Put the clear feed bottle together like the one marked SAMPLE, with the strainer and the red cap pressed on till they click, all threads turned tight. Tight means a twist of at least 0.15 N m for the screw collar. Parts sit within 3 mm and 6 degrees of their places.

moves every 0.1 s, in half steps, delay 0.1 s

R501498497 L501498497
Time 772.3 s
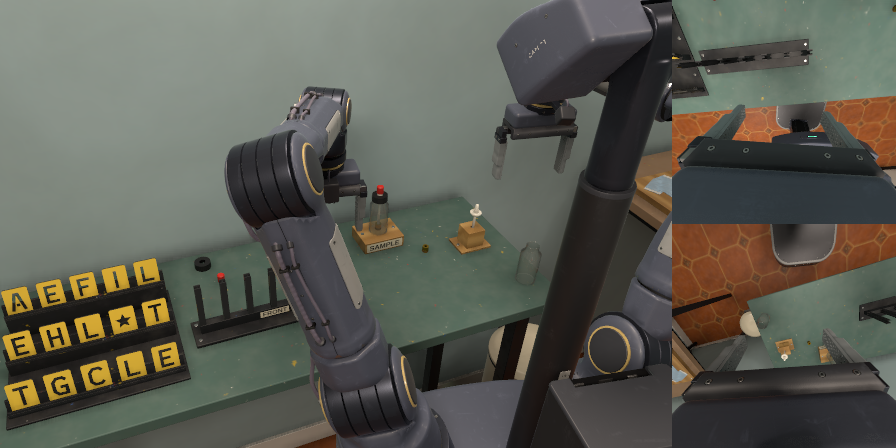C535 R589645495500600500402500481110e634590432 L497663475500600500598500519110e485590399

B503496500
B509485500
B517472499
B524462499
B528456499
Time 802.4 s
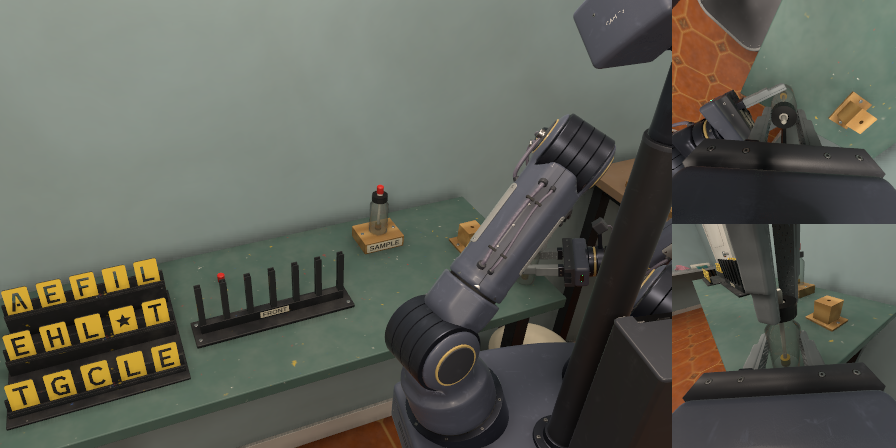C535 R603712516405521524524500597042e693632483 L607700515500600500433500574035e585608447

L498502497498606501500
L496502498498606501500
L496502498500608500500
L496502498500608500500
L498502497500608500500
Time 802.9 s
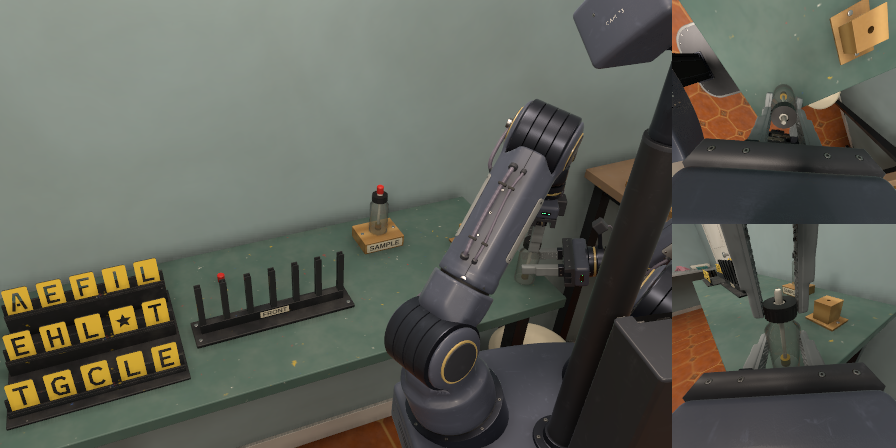C535 R603712516405520524524500597042e693632483 L607700515501600500527500596035e575604453

L498502497501608502500
L498502497501606502500
L496502498498606501500
L496502498498608501500
L496502498501608502500
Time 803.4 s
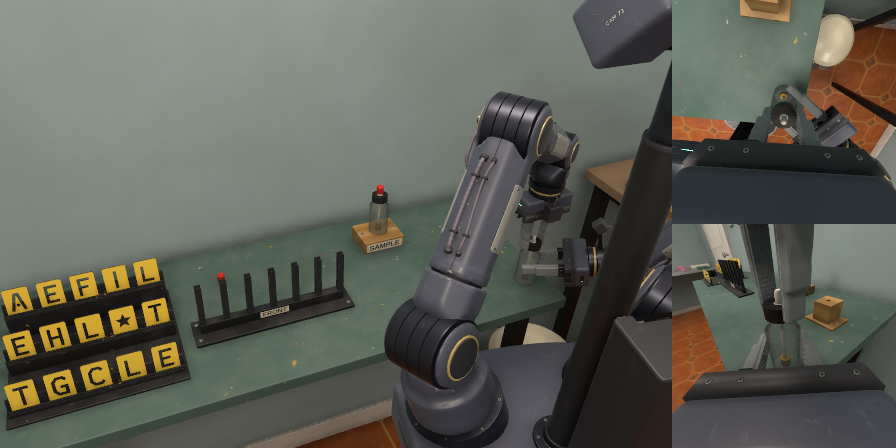C535 R604712516405520524524500597042e693632483 L607700515501600500596500529035e566604459

L498502497501604502500
L498502497501606502500
L496502498500606500500
L496502498500608500500
L496502498501606502500
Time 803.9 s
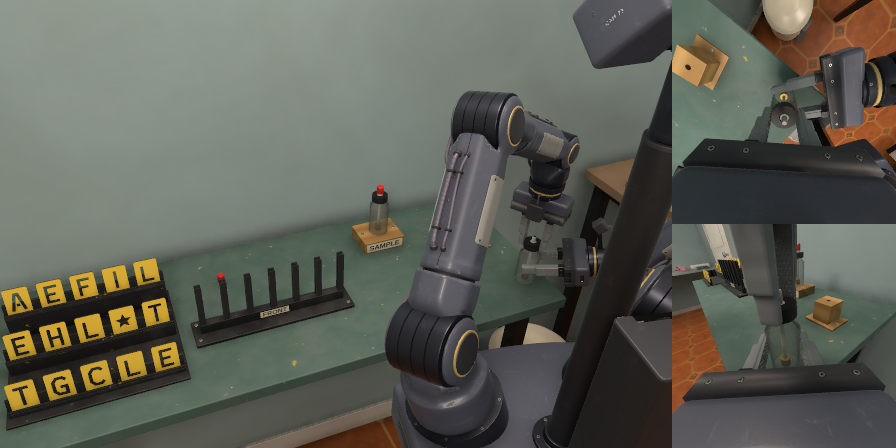C535 R603712516405520524524500597042e693632483 L607700515500600500574500433035e558605465

L498502497501606502500e483510518
L498502497500606500500
L498502497500608500500
L496502498500606500500
L498502497500606500500
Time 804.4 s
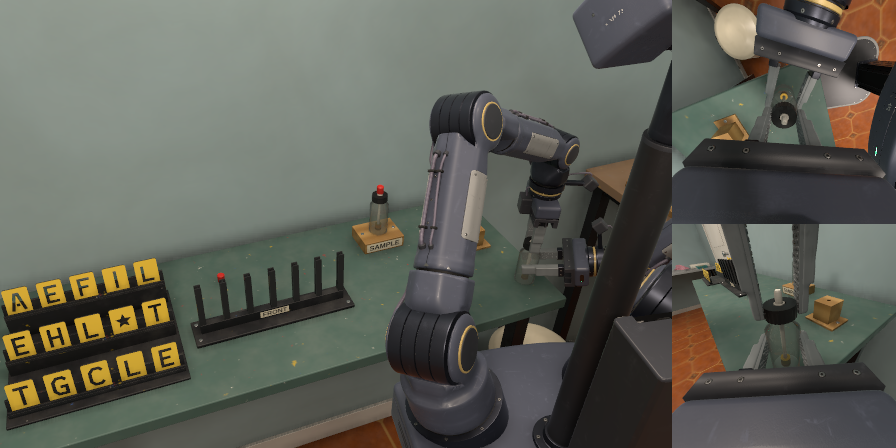C535 R603712516405521524524500597042e693632483 L607700515500600500482500402035e551608471

L498502497500606500500
L498502497500606500500
L498502497500604500500
L498502497500606500500
L498504497500608500500
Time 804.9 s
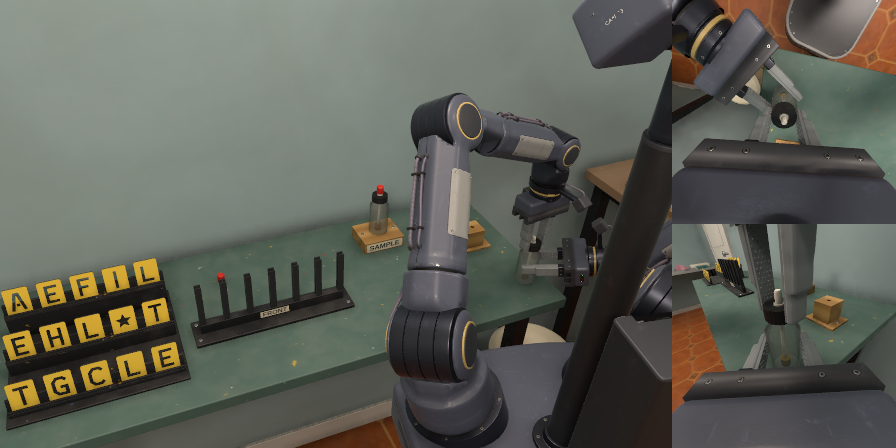C535 R603712516405521524524500597042e693632483 L607701515500600500407500463035e545613476

R499498498 L498504497499608498500
L498504497499604498500
L498504497500598500511
L498502497500560500500
L498502497499520498500
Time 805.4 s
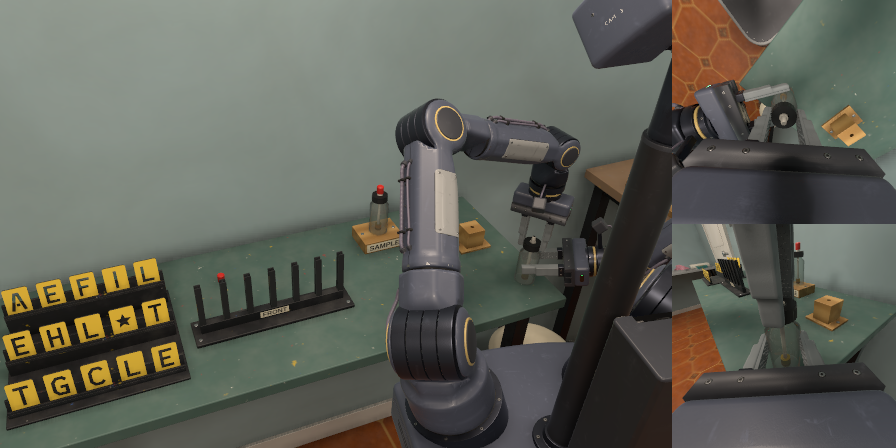C535 R603712516405521524524500597042e693632483 L607701515500600500418499558035e540618481

hold
L498500497500500500500
hold
hold
hold
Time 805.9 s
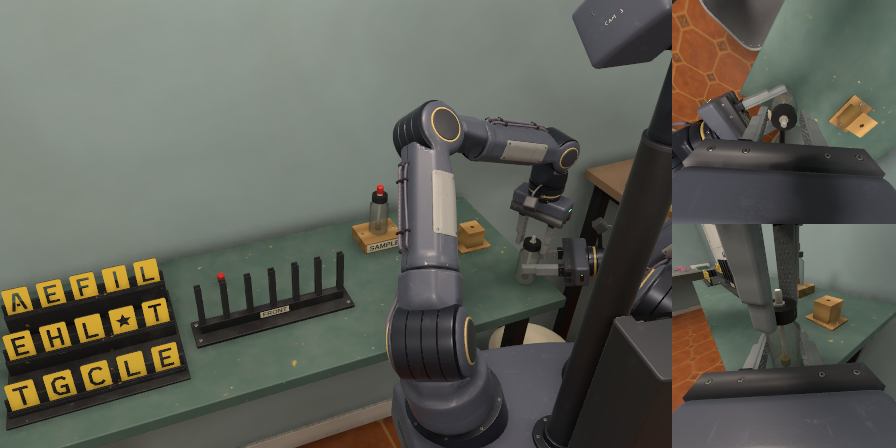C535 R604712516405521524524500597042e693632483 L607701515500600500424500565046e539619482

L499498498500454500500
L499498498500410500500
L499498498500394500500
L499498498500394500500
L498498497500392500500
